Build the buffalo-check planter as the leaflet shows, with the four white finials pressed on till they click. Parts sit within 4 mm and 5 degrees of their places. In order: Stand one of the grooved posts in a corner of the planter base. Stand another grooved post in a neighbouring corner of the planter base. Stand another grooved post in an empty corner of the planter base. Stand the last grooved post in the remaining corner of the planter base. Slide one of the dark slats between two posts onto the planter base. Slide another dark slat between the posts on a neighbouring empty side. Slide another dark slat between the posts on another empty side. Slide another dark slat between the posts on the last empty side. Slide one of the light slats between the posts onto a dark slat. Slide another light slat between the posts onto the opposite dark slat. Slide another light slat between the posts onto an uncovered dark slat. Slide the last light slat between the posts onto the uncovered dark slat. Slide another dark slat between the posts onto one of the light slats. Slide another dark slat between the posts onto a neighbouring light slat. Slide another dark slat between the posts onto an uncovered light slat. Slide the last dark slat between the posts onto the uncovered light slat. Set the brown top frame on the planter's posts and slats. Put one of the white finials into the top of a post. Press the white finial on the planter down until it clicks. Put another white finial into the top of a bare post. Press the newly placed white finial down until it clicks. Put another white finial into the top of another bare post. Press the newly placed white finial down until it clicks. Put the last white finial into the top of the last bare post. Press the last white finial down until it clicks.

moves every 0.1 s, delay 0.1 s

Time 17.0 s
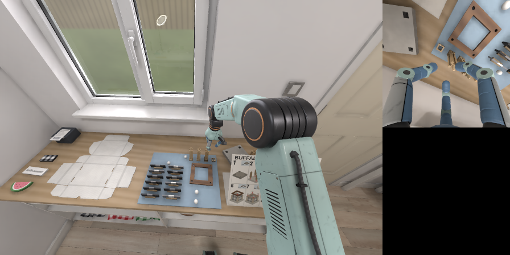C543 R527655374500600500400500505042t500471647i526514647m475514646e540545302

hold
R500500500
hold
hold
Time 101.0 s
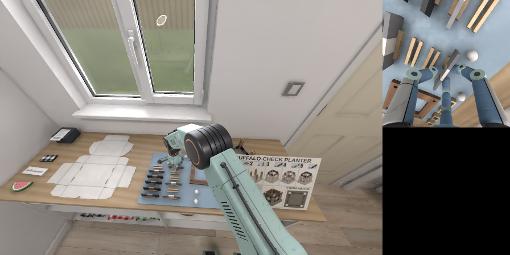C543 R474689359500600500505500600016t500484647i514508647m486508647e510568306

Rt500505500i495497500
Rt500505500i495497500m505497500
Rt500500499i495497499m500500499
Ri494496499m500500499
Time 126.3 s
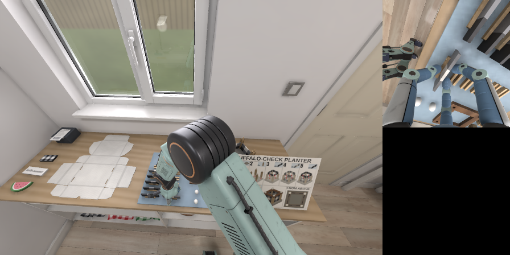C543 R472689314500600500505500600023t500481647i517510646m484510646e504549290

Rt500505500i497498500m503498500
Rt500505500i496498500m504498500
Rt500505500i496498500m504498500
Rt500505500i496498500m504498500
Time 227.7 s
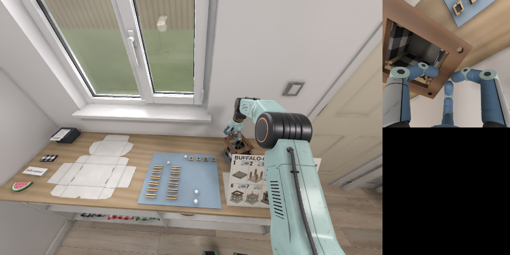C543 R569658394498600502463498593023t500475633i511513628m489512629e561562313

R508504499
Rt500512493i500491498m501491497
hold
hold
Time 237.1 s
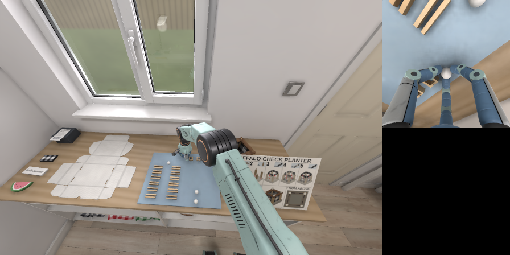C543 R489692379500600500479500598019t500482647i515509647m485509647e519580314

Rt500513494i484491491m516491491
Rt500512494
hold
Ri486491492m514492492
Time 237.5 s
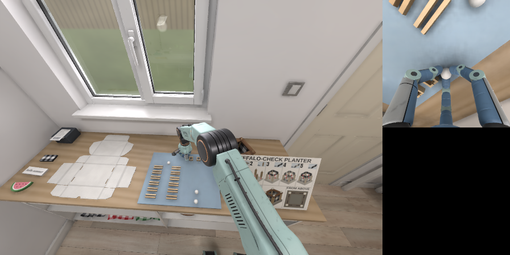C543 R489692379500600500479500598016t500483646i513508646m486508646e519580314

hold
hold
R503489500
R507478499
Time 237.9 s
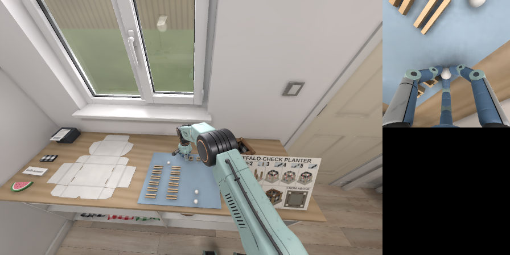C543 R489692379500600500479500598016t500483646i514508646m486508646e519578313

R521470498500502500500
R535467497500504500500
R544469497500505500500
R549472496499506500500
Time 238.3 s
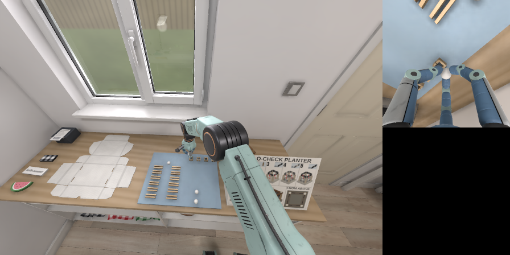C543 R500679378500600501483499598016t500483646i514507646m486508646e527564311

R550477496499505500500
R551478497500505500500
R553480496500505499500
R553482496499506499500
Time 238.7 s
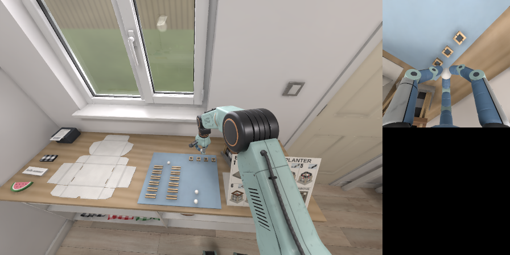C543 R522668376499600501491499600016t500483646i514507646m486508646e539552307

R553484496499506500500
R553484496499505500500
R554485496500505499500
R554486496500505499500
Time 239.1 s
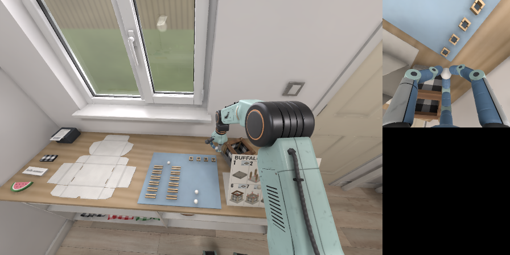C543 R545661375499600500499500600016t500483646i514507646m486508646e551546304

R554488496500505500500
R555489496500505500500
R555490495499505499500
R555492495499505499500
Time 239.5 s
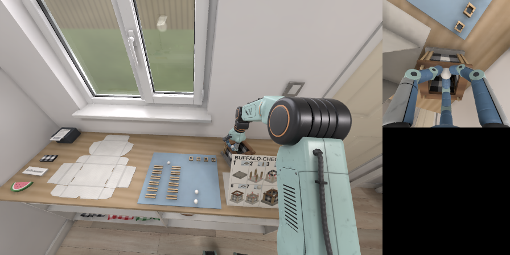C543 R568656373499600501506500600016t500483646i514507646m486508646e561544301

R555496496500506499500
R553499496500505499500
R539505497500503500500m514491492
R525510499
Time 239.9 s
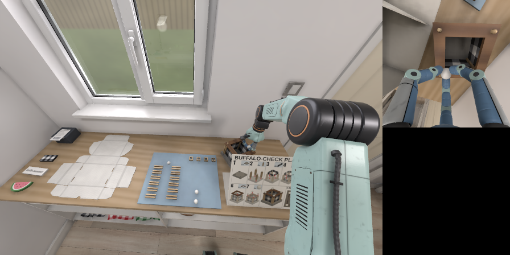C543 R591655371500600500514500599016t500483646i514507646m486508646e571546301

R511508499
hold
hold
hold
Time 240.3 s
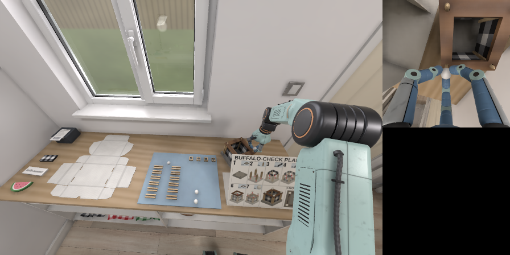C543 R596657371499600500514500599016t500483646i514508646m486508646e573547301

hold
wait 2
R500503501
R499506502i487491493m514491492
R499507501
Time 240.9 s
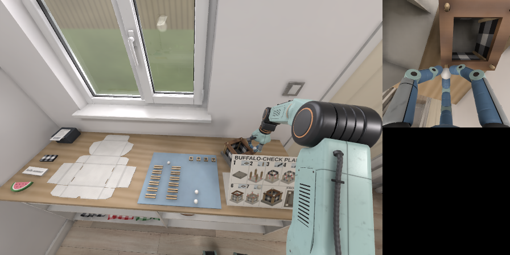C543 R595658371500600500514500599016t500483646i514507646m486508646e573548302

R500505500
R500505500
R500506500
R500506500
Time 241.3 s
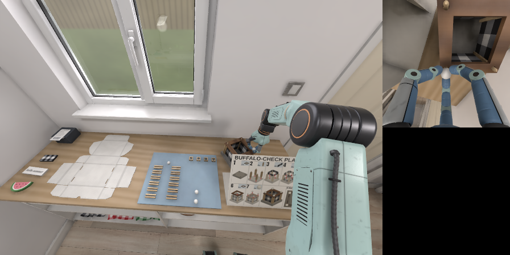C543 R595661371500600500514500599016t500483646i514507646m486508646e573549303

R500504500
R500502500
hold
hold
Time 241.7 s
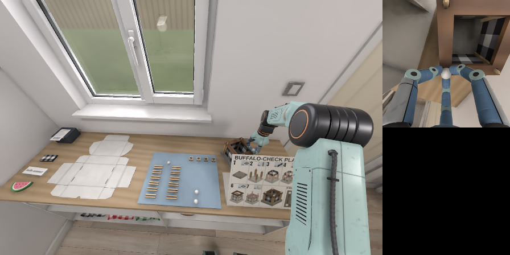C543 R595662371500600500514500599016t500483646i514507646m486508646e573549303

hold
Rt500506497i493495496m507495496
Rt500501500i499500500m501500500
Rt500498500i502501500m498501500
Rt500496500i503502500m497502500
hold
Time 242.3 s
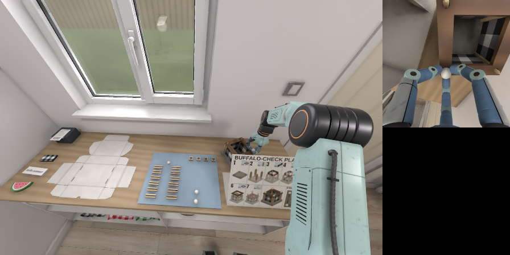C543 R595662371500600500514500599021t500481646i516509646m484509646e573549303

Ri502501500
Ri503502500m498501500
hold
R500498500t500499500m498501500
R500495500
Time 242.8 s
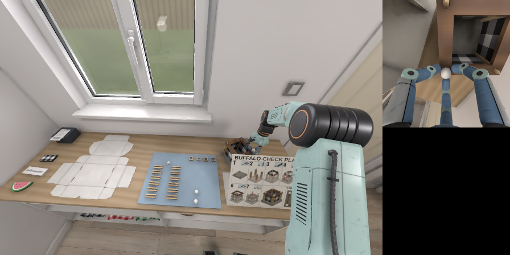C543 R595662371500600500514500599027t500479646i519511646m482510646e573549303

R500494500t500499501m499501501
hold
hold
hold
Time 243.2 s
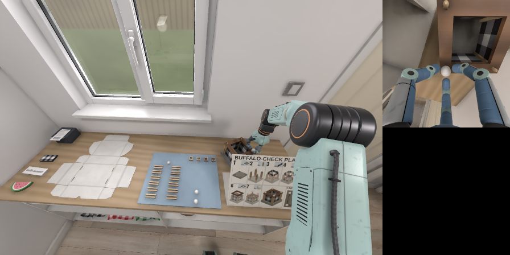C543 R595660371500600500514500599029t500477647i519511646m480511647e573548302

R500500500
Rt500506500i496498501m505497500
hold
Rt500506500i496498500m505497500
Rt500506500i494497500m505497500
Rt500506500m505497500
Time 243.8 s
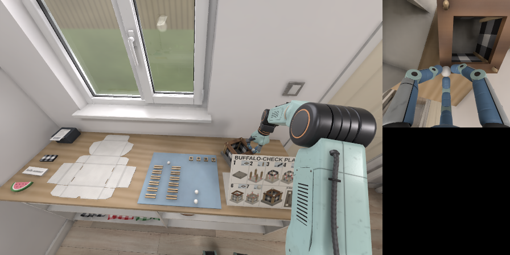C543 R595660371500600500514500599019t500483647i516509647m485509647e573548302

Rt500500499i495497499m501499499
Rt500509495i489494494m512493493
Rt500524485i472484478m529483477
Rt500536474i461477461m541477460
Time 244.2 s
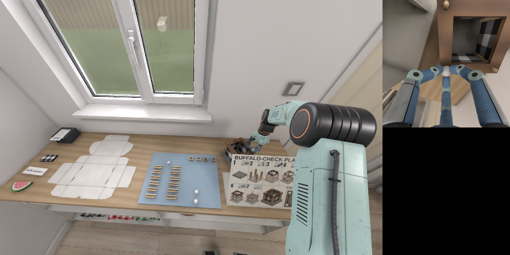C543 R595660371500600500514500599014t500485647i513507647m487507647e573548302

Rt500531479i465480468m536479467
R500504500t500521487i472482476m531481473
R501507500t500518489i475485480m527483478
R500511500t500514492i480487485m523486483
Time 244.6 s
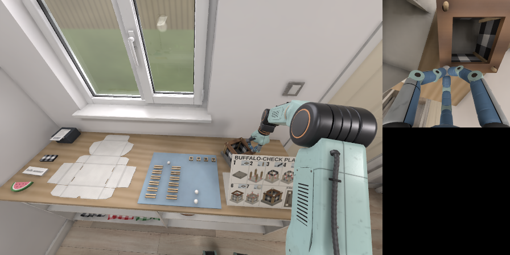C543 R595660371500600500514500599007t500491644i510507645m489507646e573548303

R500515500t500510495i484490489m518489488
R500518500t500506497i489493493m513492492
R500521500t500502500i495496497m508495496
R500522500t500501500i496497498m506496497
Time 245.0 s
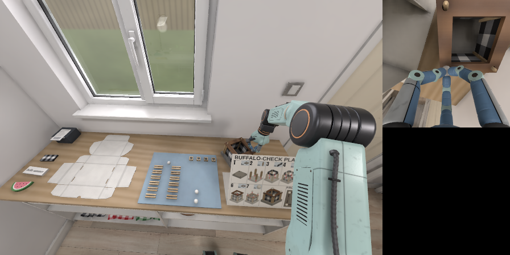C543 R595660372500600501514499599008t500491643i510507645m489507646e573549304

hold
R500518501
R500513500
R500508500
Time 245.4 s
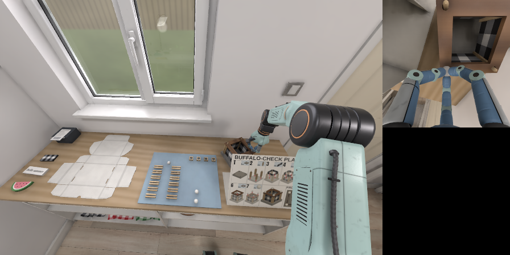C543 R595660372500600501514499599008t500490643i511507644m489508645e573549303

R500502500
R500500501
Rt500502500
R500502500i496498499m505497498
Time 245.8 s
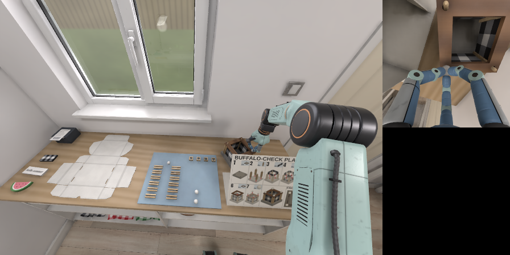C543 R595659371500600500514500599008t500489645i510506645m489507645e573548302

hold
Rt500503499
Rt500502500i498499499m502498499
Rt500499500i500500499m500500499
Rt500498500i502501500m498501500
Rt500495500i504502500m496502500
Rt500491501i507504501m493504501
Rt500490501i509505501m492504500
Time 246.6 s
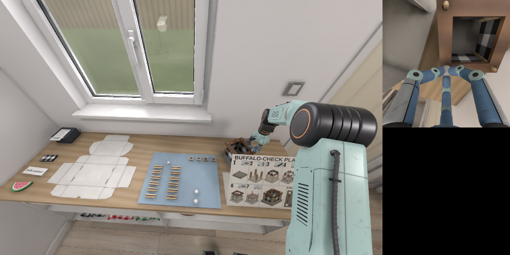C543 R595660371500600500514500599014t500486645i512508645m487508646e573548302

Rt500492501i506503501m495503500
Rt500497501m498501501
R500502500i501500501
R500505500
